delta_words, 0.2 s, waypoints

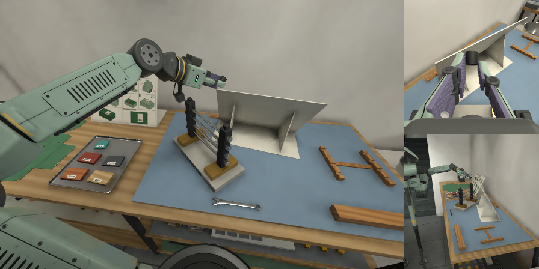R 51 206 500, 74 43 52, 57 0 -82, 19. Base. Camera 562, 0 66 75, 100 0 0

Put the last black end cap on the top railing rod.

R right 0 close 19 B549519499
